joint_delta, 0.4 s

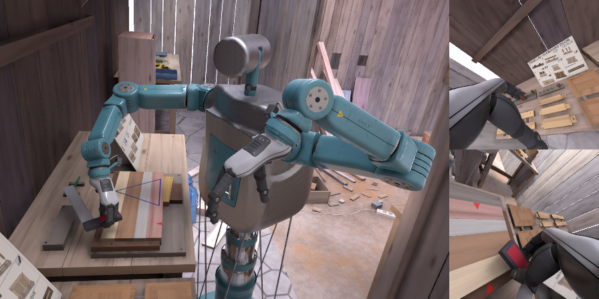R joints 94 32 -110 88 111 -42 -56, 492 -91 103, 16 -9 -98, -11 99 -11, 30, tips 16 23 124, 19 68 125, 4 68 125. L joints 23 104 15 109 101 -82 23, 387 435 444, 0 0 -100, -100 0 0, 96, tips 15 12 123, 21 -106 124, 4 -106 125. Torso joints 373. Base. Camera 726 848 788, -53 -74 -41, -83 54 9

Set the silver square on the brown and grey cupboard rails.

R501567500674503434339485t501535486i501475491m501489496 L500500500500499500500500 B500500500
